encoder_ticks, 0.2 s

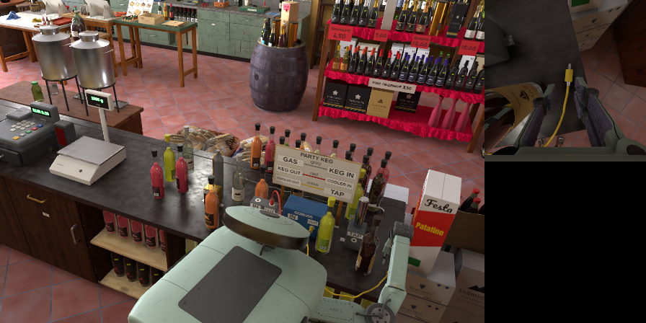R joints 78 93 -71 90 -88 93 17, 740 -290 84, 27 4 -96, -6 -100 -6, 34. Torso joints 617. Base. Camera -575 -389 1306, 70 47 -54, 57 -82 3
2933,3105,1235,3073,1044,3105,2237,34,617,0,0,2048

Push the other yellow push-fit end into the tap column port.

2934,3102,1229,3074,1037,3100,2253,28,617,0,0,2048
